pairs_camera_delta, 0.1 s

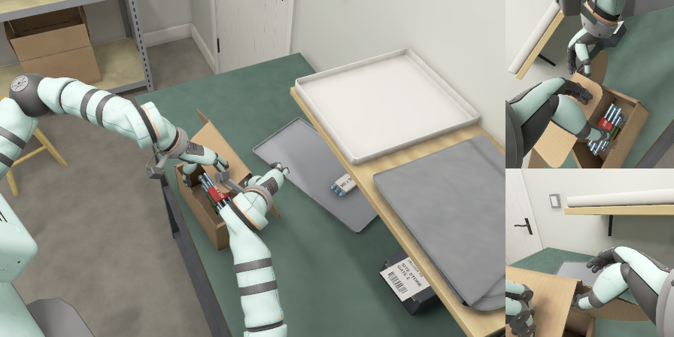R 18 14 1048, -27 -13 96, 88 -43 19, 56, tips 13 6 104, 18 74 105, 3 75 105. L -105 25 1032, -1 64 77, -98 16 -14, 58, tips 13 -3 105, 18 -75 105, 3 -74 105. Base. Camera 1856, 1 -64 -77

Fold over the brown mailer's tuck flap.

R: position x=+11 y=+1 z=-29 rotation rx=+0.0 ry=-0.7 rz=-0.1 grip=+2 thumb thumb_x=-1 thumb_y=-2 thumb_z=+0 index index_x=+0 index_y=+0 index_z=+0 middle middle_x=+0 middle_y=+0 middle_z=+0 | L: position x=-7 y=-27 z=-13 rotation rx=+0.0 ry=-0.1 rz=+0.0 grip=+1 thumb thumb_x=+0 thumb_y=-1 thumb_z=+0 index index_x=+0 index_y=+0 index_z=+0 middle middle_x=+1 middle_y=-1 middle_z=+1 | base forward=+0 left=+0 turn_left=+0.0
